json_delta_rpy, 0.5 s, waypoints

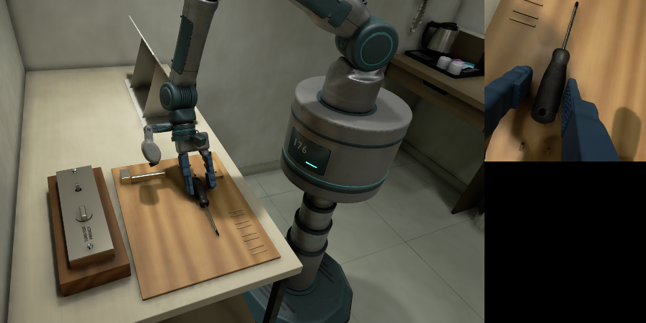R 484 -105 31, 14 53 -84, 97 -26 0, 44. Base. Camera 881 483 658, -56 -58 -59, -77 63 11

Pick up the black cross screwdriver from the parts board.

{"arm": {"position": {"x": -0.7, "y": -3.5, "z": 7.4}, "rotation": {"roll": 20.5, "pitch": -5.4, "yaw": -0.9}}, "base": {"forward": 0.0, "left": 0.1, "turn_left": 0.0}}
